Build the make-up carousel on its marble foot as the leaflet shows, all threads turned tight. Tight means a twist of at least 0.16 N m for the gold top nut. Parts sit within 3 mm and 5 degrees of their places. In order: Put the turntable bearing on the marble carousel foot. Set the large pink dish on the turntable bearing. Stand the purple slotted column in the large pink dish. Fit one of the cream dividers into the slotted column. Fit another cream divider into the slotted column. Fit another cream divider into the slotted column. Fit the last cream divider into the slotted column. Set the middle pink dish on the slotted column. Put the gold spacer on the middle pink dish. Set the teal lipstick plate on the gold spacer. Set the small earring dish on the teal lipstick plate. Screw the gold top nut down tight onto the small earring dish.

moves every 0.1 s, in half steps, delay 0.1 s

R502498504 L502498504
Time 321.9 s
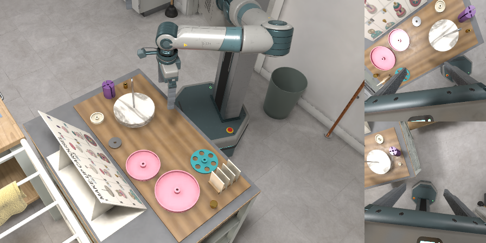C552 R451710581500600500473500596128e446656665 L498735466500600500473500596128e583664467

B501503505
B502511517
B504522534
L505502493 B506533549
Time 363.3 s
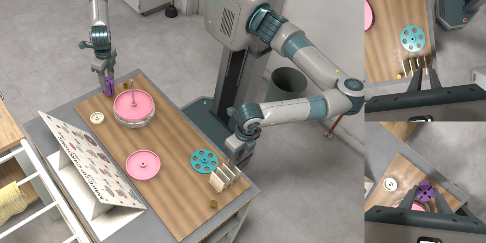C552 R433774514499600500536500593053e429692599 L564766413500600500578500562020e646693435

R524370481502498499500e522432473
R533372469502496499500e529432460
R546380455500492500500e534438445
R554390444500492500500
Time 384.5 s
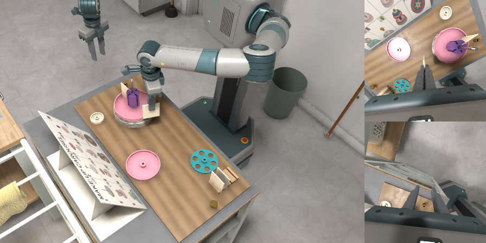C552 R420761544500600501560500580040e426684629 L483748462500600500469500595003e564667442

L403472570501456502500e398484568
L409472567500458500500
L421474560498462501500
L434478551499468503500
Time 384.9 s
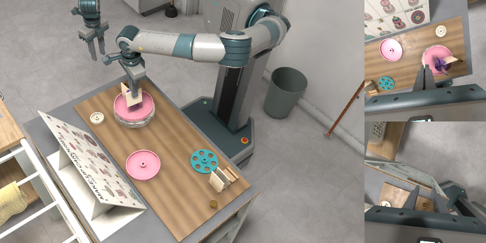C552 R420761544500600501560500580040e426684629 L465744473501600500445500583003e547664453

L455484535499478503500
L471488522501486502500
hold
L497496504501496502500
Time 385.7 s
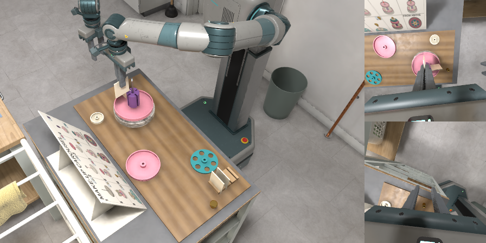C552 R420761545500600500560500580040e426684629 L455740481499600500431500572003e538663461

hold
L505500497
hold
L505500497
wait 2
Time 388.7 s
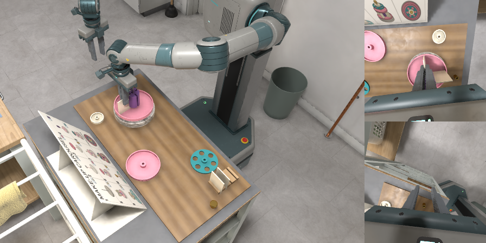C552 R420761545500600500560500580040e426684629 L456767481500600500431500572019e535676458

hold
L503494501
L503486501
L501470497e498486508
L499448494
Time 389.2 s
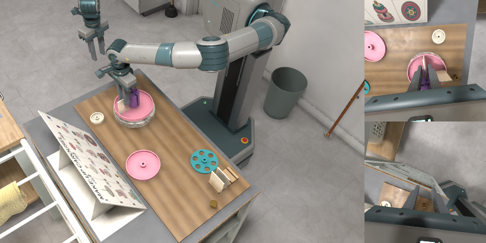C552 R420762544500600500560500580040e426684629 L456766481500600500431500572020e535676458

L491436487
L479440477
L481458465500496500500
L494480455500490500500
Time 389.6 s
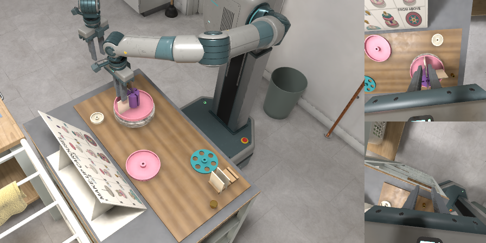C552 R420761545500600500560500580040e426684629 L453756479500600500431500572020e535671460

L523494445500482500500
L553502438500474500500e546494462
L582504432498466501500e569486450
L600506429498460501500e585482443
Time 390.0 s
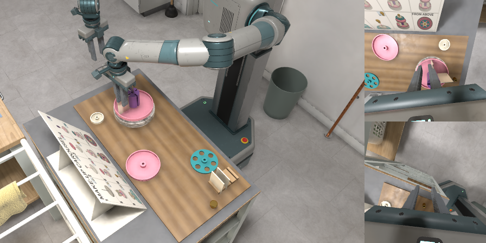C552 R420762544500600500560500580040e426684629 L457755469500600500423500564020e538671457

L610508426500456500500e595488440
L613510427500456500500e599492443
L613512427502456499500e601496447
L614512428502456499500e602498453
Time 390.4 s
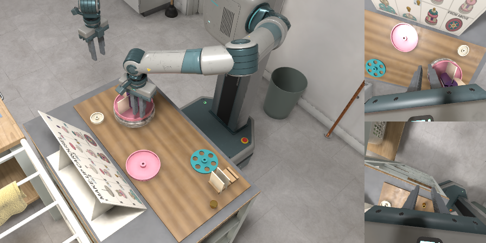C552 R420761544500600500560500580040e426684629 L475757456500600499409500542020e555668446

L614510426500454500500e602500457
L614510426500454500500
L615510427499454498500e606528457
L614510428501456497500
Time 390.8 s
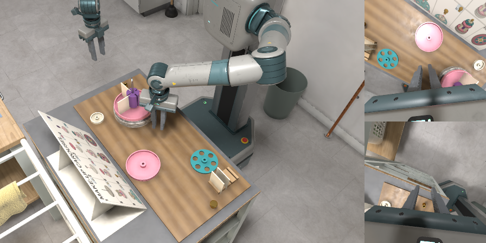C552 R420761544500600500560500580040e426684629 L494759443499600500401499516020e575667438

L614512428501456497500
L613512427500456500500e609544471
L613512427500456500500e610546478
L613512427500456500500e607542484
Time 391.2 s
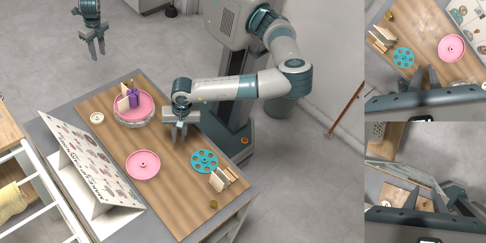C552 R420761544500600500560500580040e426684629 L514761431499600500401499490020e595672432

L613510427499456498500
L612510429499454498500e599544495
L612510429499456498500
L610510430500456500500
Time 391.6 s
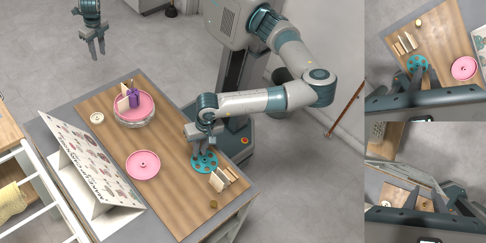C552 R420761544500600500560500580040e426684629 L533763418500600500407500463020e614680430

L600508436500460500500
L586506445499466498500
L564504459499474498500
L545502474499482498500
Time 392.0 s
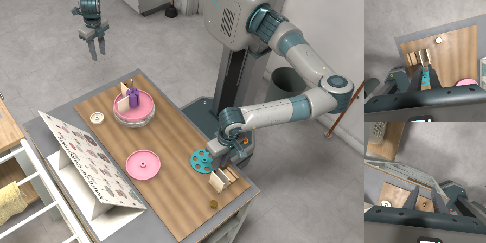C552 R421761544500600501560500580040e426684629 L550765407499600500418500443020e630687431

L526500486
hold
L504498500500498500500
hold
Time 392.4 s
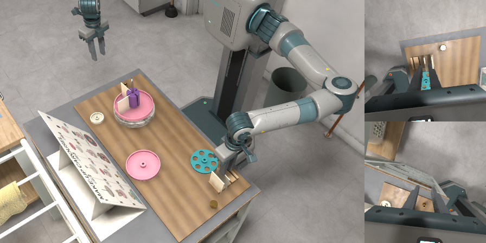C552 R420761544500600501560500580040e426684629 L554766404500600500421500438020e635689432

hold
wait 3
L498496505
L497496506
hold
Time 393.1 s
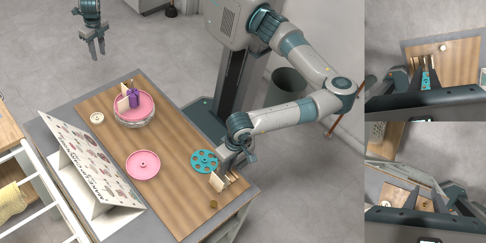C552 R420761544500600501560500580040e426684629 L554766404500600500422500438020e635689432

hold
hold
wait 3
L500512504
L500526504497500499500
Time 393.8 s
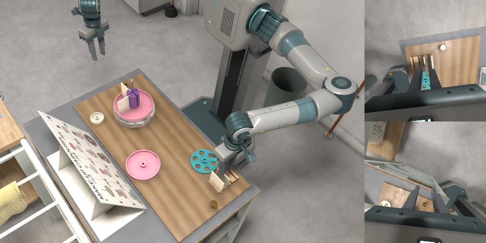C552 R420761544500600501560500580040e426684629 L554766404500600500422500438020e634688432

L500546504
L501556502
L501552502
L501536502
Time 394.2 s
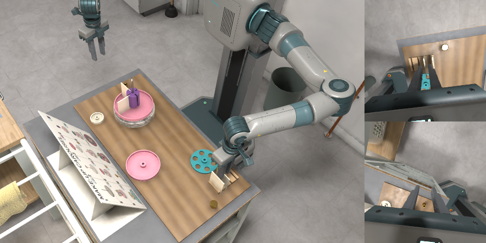C552 R420761544500600501560500580040e426684629 L554774404501600499422500438020e633691431

L502520504
L502508504
hold
L499500503
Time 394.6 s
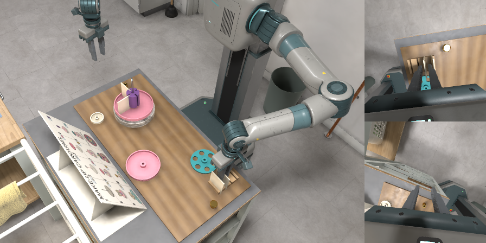C552 R420761544500600501560500580040e426684629 L554778404500600499422500438020e633692431

L499498503500500500480
hold
hold
hold
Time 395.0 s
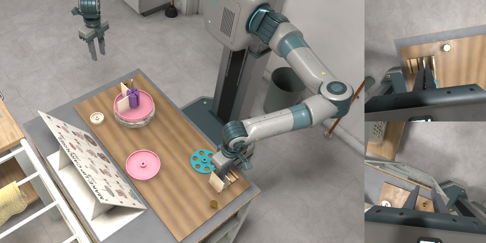C552 R420761544500600501560500580040e426684629 L554778404500600500422500438003e633692431

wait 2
L501484502
L501472502
L500460504
L496458509500504500500
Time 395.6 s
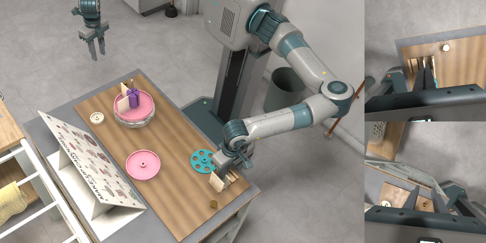C552 R420761544500600501560500580040e426684629 L554776404500600500422500438003e633692431

L484460522500510500500
L470464537500518500500
L450468556500528500500
L436466572500536500500
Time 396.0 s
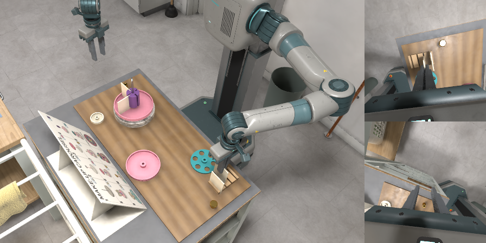C552 R421761544500600501560500580040e426684629 L551769408500600499418500443003e633690431

L425466585500542500500
L420464592502546499500
L417464596502548499500e419468493
L417464596502548499500e414464496
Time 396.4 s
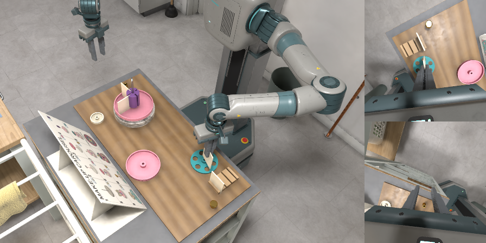C552 R420761544500600501560500580040e426684629 L538764422500600499406500466003e624687430

L416464594501548502500e411464500
L416466594501548502500e406468502
L416466594501548502500e404470506
L417466596500548500500e401470510
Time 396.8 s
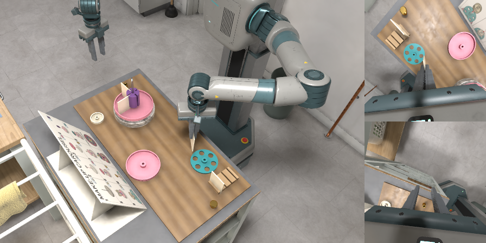C552 R420761544500600501560500580040e426684629 L523758437500600500400500494003e609680429

L416464594500548500500e397470514
L416464594500548500500e394474518
L416464594501548502500e392476523
L418466593501548502500e395476529
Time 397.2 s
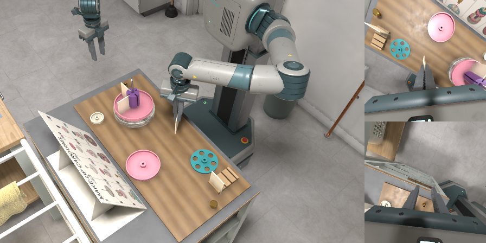C552 R420761544500600501560500580040e426684629 L508752453501600499403501523003e592675432

L419466595501548502500
L418466593500548500500
L418466593500546500500
L421468590500546500500
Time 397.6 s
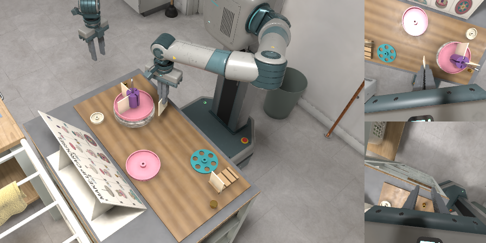C552 R420761544500600501560500580040e426684629 L494747470500600499413501550003e574670437

L430470580501540502500e413486544
L443474567501534502500
L460480548501524502500
L476486531501516502500
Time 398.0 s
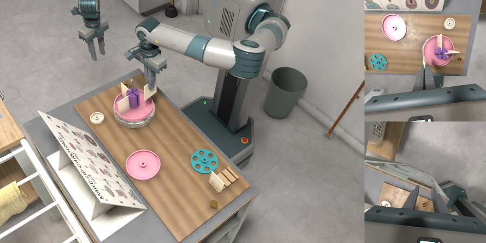C552 R420762544500600501560500580040e426684629 L481742483500600499427501569003e559668445

L488492516500508500500
L497496506500504500500
hold
hold
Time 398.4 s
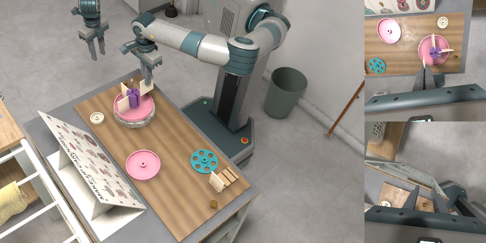C552 R420761544500600500560500580040e426684629 L479741486500600500431501573003e554667447

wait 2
L504500500
L505500497
hold
L505498497
L504498500
hold
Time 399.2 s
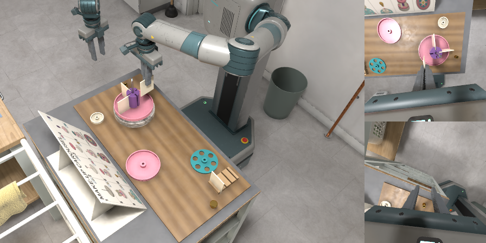C552 R420761544500600500560500580040e426684629 L479741485500600500431500572003e555667447

hold
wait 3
L499498507
L496500514
L488500529
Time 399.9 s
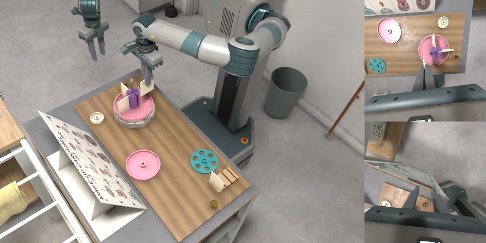C552 R420761544500600501560500580040e426684629 L479741486500600500431500573003e555667447

L481500542
L475502552500498500500
L474502553
L480504543501498502500e466496525
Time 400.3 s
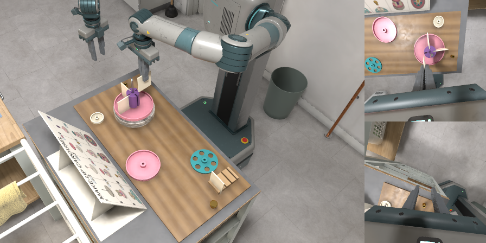C552 R420761544500600501560500580040e426684629 L475742493501600499431501572003e550667450

L486504530e477498517
L497510515
L501518506
L503524501
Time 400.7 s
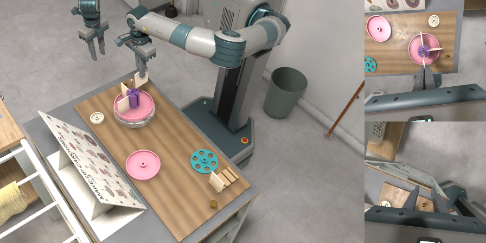C552 R420761545500600500560500580040e426684629 L473743498500600500430500572003e545666454

L502526499
L502534499
L502544499
L502566499
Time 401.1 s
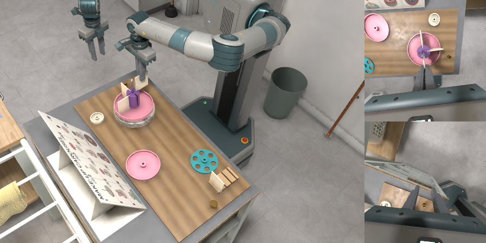C552 R420762544500600500560500580040e426684629 L473748498500600500430500572003e544669453

L501580497500502500500
L501580497
L501566497e486536499
L504544498
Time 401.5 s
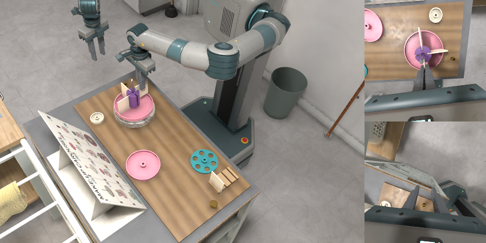C552 R420762544500600500560500580040e426684629 L472762497500600500431500572003e542677452

L503528501
hold
hold
L502500499
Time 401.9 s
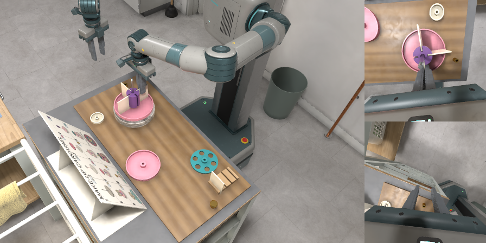C552 R420761545500600500560500580040e426684629 L472767497500600500431500572003e541679451

hold
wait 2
L504498500500500500517
hold
L503498501
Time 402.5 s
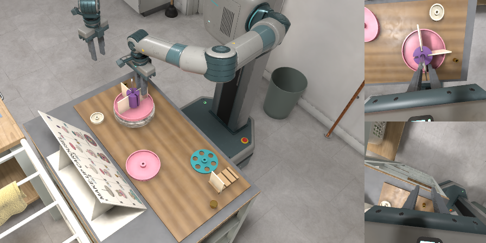C552 R420762544500600500560500580040e426684629 L472767497500600500431500572020e541679451

hold
L502496499
L502490499
L503480501
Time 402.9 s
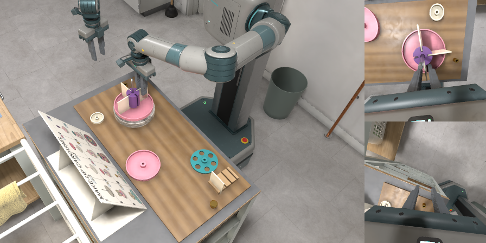C552 R420761544500600500560500580040e426684629 L472767497500600500431500572020e541679451

L506460503500502500500
L511442508500504500500
L523438517500510500500
L533448523500516500500
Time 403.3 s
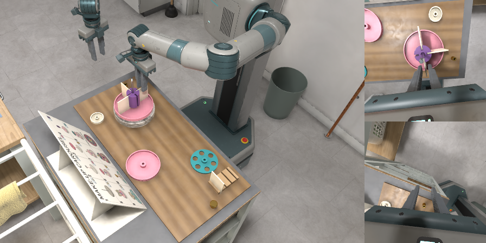C552 R420762544500600500560500580040e426684629 L473760498500600500432500573020e542677452

L546468514500522500500
L557486492500528500500
L565498461500536500500e558504460
L573504432500542500500e577514448
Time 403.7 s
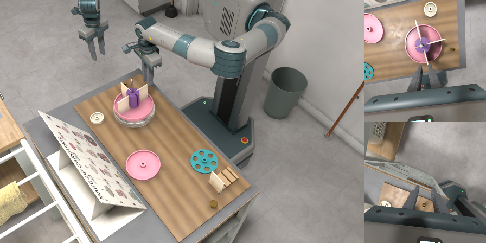C552 R420761545500600500560500580040e426684629 L480755499500600499443500582020e547673450

L575508410502544499500e592520442
L577510398502546499500
L574512393500546500500
L575512390499546498500
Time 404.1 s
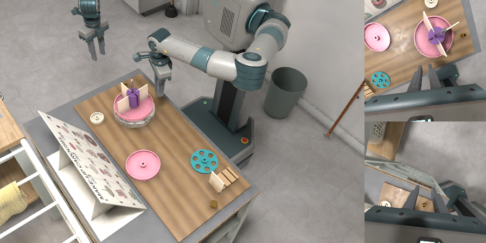C552 R420761544500600500560500580040e426684629 L493756484499600500467499594020e562675440

L574512393499546498500e601528460
L574510393497546499500e602526466
L574510393497546499500e600526472
L576510392497546499500e599528477
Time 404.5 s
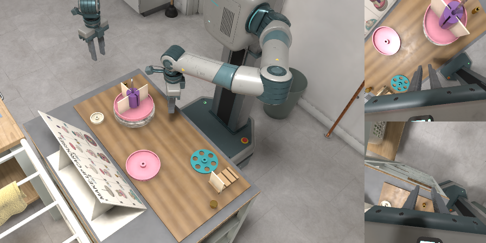C552 R420761544500600500560500580040e426684629 L505758465500600500494500600020e581680432

L573510391500546500500e597528482
L573510391500546500500e591526488
L573510394500546500500e588526492
L573510394497546499500e581524495
